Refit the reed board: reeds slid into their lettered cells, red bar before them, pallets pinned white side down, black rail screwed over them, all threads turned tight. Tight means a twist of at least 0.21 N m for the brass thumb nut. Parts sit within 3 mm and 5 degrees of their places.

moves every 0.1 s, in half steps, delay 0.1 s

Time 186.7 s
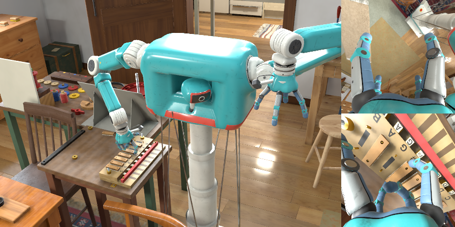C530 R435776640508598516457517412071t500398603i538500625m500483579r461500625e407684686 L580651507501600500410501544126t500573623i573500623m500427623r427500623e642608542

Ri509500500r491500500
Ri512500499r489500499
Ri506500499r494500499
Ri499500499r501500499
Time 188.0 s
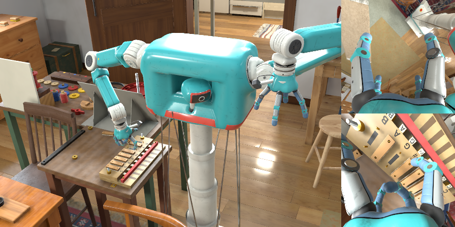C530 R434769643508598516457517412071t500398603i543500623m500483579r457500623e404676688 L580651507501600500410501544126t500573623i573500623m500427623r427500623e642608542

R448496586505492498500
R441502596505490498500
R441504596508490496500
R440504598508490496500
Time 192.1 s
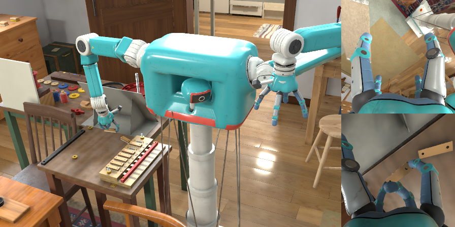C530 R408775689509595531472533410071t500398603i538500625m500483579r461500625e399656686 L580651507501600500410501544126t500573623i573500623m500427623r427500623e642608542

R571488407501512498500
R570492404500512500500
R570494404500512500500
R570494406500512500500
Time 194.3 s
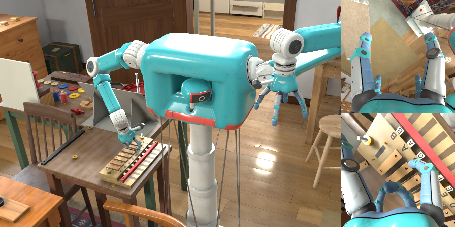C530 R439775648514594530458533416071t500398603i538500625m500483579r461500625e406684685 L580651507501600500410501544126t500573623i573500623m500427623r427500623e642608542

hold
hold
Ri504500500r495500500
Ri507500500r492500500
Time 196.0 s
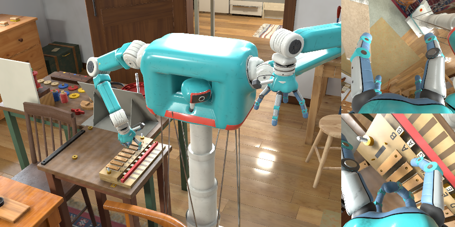C530 R439776648514594530458533416071t500398603i543500623m500483579r457500623e406683685 L580651507501600500410501544126t500573623i573500623m500427623r427500623e642608542

R477466560503506497500
R467484586508516496500
R459498602511526493500
R458506606512528491500
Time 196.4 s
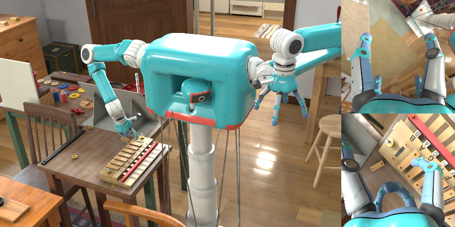C530 R434767660517593531454536419071t500398603i543500623m500483579r457500623e401666688 L580651507501600500410501544126t500573623i573500623m500427623r427500623e642608542

R460516594510524491500
R473542565509520493500
R484564539506516496500
R494564517503510497500
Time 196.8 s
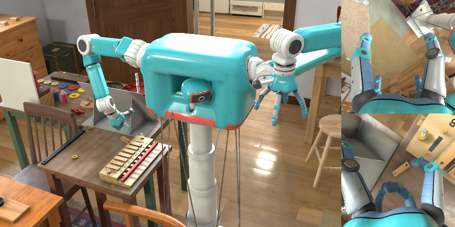C530 R427771679529589534442545432071t500398603i543500623m500483579r457500623e400658688 L580651507501600500410501544126t500573623i573500623m500427623r427500623e642608542

R501550504
R503526499
hold
R498502499
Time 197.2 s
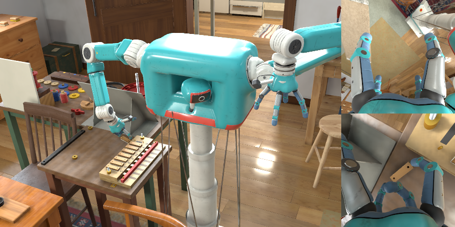C530 R426781681532588534440547435071t500398603i543500623m500483579r457500623e404668690 L580651507501600500410501544126t500573623i573500623m500427623r427500623e642608542

hold
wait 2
R499516502
R501530503
R502532501
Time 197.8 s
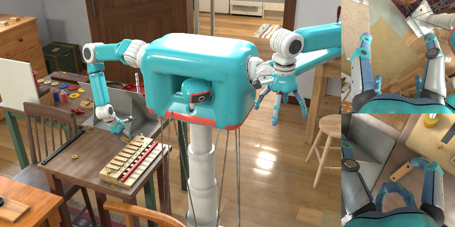C530 R426782681532588534440547435071t500398603i543500623m500483579r457500623e404669690 L580651507501600500410501544126t500573623i573500623m500427623r427500623e642608542

R500526500
R500516500
hold
hold
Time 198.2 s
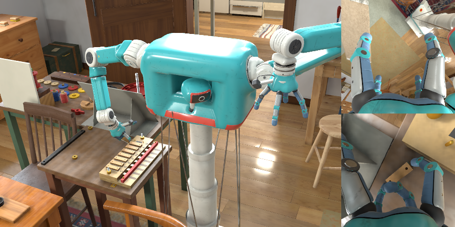C530 R426787682532588534440547435071t500398603i543500623m500483579r457500623e406674690 L580651507501600500410501544126t500573623i573500623m500427623r427500623e642608542

hold
Ri487500500r513500500
hold
Ri487500500r513500500
Ri487500499r514500499
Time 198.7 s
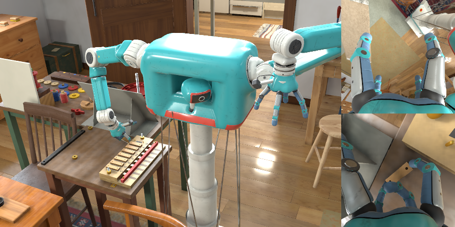C530 R426787682532588534440547435071t500398603i538500624m500483579r461500624e406674690 L580651507501600500410501544126t500573623i573500623m500427623r427500623e642608542

Ri486500499r515500498
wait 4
R500484500
R500460500
R501436498502496501500
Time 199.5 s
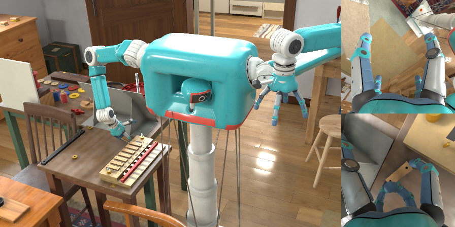C530 R426785682532588534440547435071t500398603i539500625m500483579r462500625e405672690 L580651507501600500410501544126t500573623i573500623m500427623r427500623e642608542

R506424496502490501500
R519432481500486500500
R535452466498482499500
R554476449500476500500
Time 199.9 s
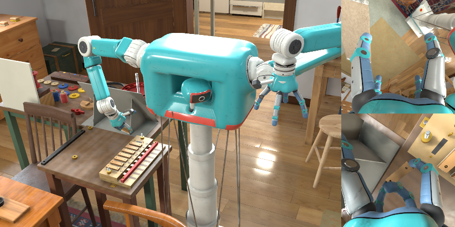C530 R429769679529588537445547431071t500398603i539500625m500483579r462500625e400658688 L580651507501600500410501544126t500573623i573500623m500427623r427500623e642608542

R567496437501474498500
R568510435500476500500
R558518444500482500500
R537526462500490500500
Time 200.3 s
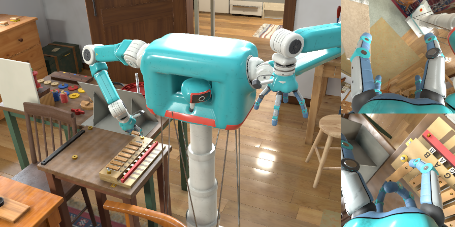C530 R443768666522588541458547422071t500398603i539500625m500483579r462500625e403669689 L580651507501600500410501544126t500573623i573500623m500427623r427500623e642608542

R517530483500496500500
R506522496
hold
hold
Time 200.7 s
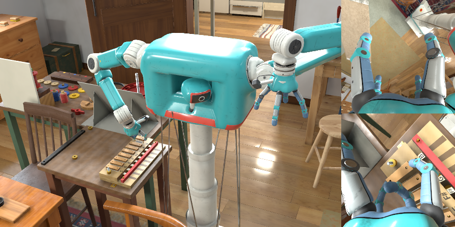C530 R446772662521588542461547421071t500398603i539500625m500483579r462500625e407680688 L580651507501600500410501544126t500573623i573500623m500427623r427500623e642608542

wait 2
R498504499
R498506499
R498510499
R500512500
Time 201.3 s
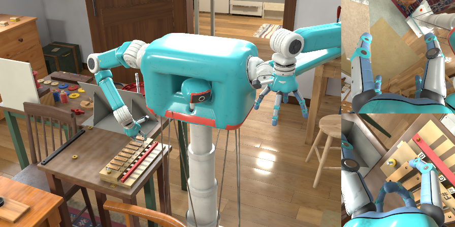C530 R446773662521588542461547421071t500398603i539500625m500483579r462500625e407680688 L580651507501600500410501544126t500573623i573500623m500427623r427500623e642608542

R500514500
R500514500
R500514500
R500512500
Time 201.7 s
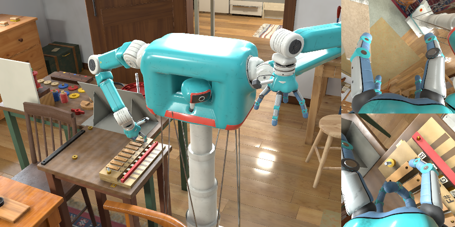C530 R446775663521588542461547421071t500398603i539500625m500483579r462500625e408682688 L580651507501600500410501544126t500573623i573500623m500427623r427500623e642608542

hold
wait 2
Ri506500500r494500500
Ri509500500r491500500
Ri512500499r489500499
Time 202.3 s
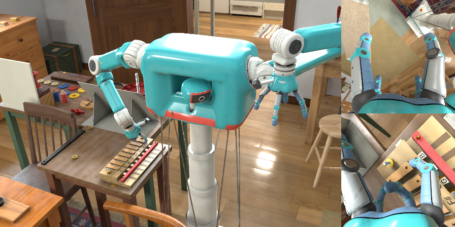C530 R446776663521588542461547421071t500398603i539500626m500483579r462500625e408683688 L580651507501600500410501544126t500573623i573500623m500427623r427500623e642608542

Ri506500499r494500499
Ri499500499r500500499
Ri495500499r504500499
Ri495500499
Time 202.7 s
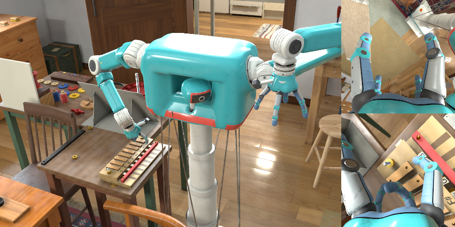C530 R446776663521588542461547421071t500398603i547500625m500483579r454500624e408683688 L580651507501600500410501544126t500573623i573500623m500427623r427500623e642608542

Ri497500499
hold
hold
R494478498t500530519m500524532
R487456495t500541520m500560544
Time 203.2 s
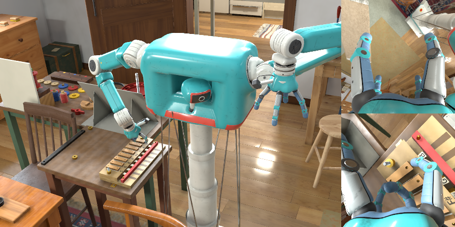C530 R446776663521588542461547421071t500399604i543500624m500483580r457500623e408683688 L580651507501600500410501544126t500573623i573500623m500427623r427500623e642608542

R464456487
R437468480498502499500t500525505
R408484472493510502500t500521501
R388498469490520505500t500509500i495500499m500503500r505500499
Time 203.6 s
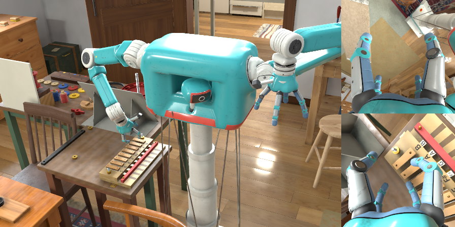C530 R436767659521589540459546421083t500442623i543500624m500538623r457500623e402673686 L580651507501600500410501544126t500573623i573500623m500427623r427500623e642608542

R381502470487526508500t500516499i479500495m500482496r521500495
R377502475486528510500t500505500i501500500m500502500r499500500
R376504484485530512500t500505500e487452489
R374504491485530514500r489500502e492460493
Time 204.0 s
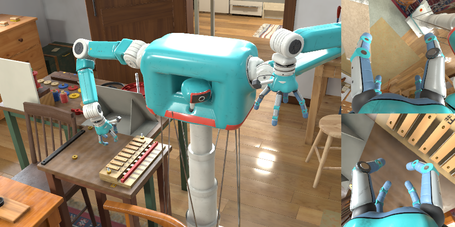C530 R413766653522593529445537425062t500457623i532500621m500532622r468500621e395660681 L580651507501600500410501544126t500573623i573500623m500427623r427500623e642608542

R373504504486530514500e494470494
R376504513486530514500e497482497
R378504527488530515500e501490503
R382502539490530516500e506500508
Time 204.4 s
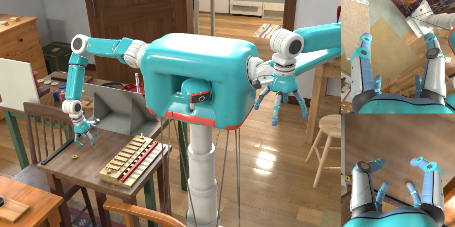C530 R382767654517598513424521439073t500457623i543500623m500543623r458500623e395655681 L580651507501600500410501544126t500573623i573500623m500427623r427500623e642608542

R388504553490530516500e510514514
R391506561490530518500
R401508558492528516500
R412516551495524513500
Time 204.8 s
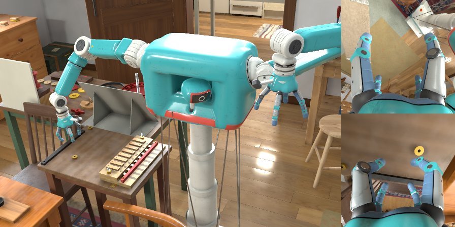C530 R358767665507600502410507457073t500457623i543500623m500543623r457500623e397659683 L580651507501600500410501544126t500573623i573500623m500427623r427500623e642608542

R436542537499516510500
R463566521499510508500
R486566510
R497552503
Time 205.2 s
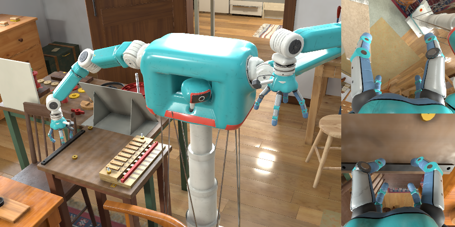C530 R346777671501600499406501467073t500457623i543500623m500543623r457500623e399675681 L580651507501600500410501544126t500573623i573500623m500427623r427500623e642608542

R499530502
hold
hold
R500502500
R500504500t500504500i496500500m500496500r504500500
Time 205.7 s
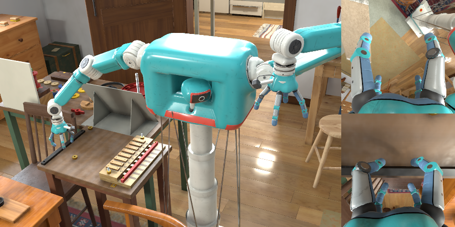C530 R346781672500600500406500467073t500457623i543500623m500543623r457500623e400682678 L580651507501600500410501544126t500573623i573500623m500427623r427500623e642608542

R499514504t500512500i488500500m500488500r512500500
R498524506t500509500i491500500m500491500r509500500
R498528506t500509498i486500497m500487498r514500497
R499524504t500503500i497500500m500498500r503500500
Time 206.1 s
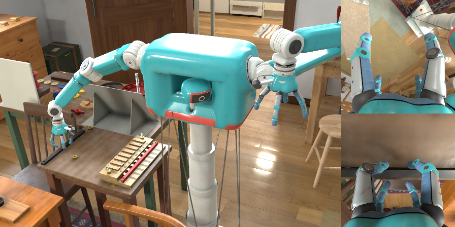C530 R345784672500600500406500467055t500466623i534500623m500534623r466500623e400684677 L580651507501600500410501544126t500573623i573500623m500427623r427500623e642608542

R499514502t500508498i489500497m500490498r510500497
Rt500518494i476500491m500476491r523500491
Rt500504499i494500499m500494499r506500499
Rt500494502i508500503m500507503r492500503
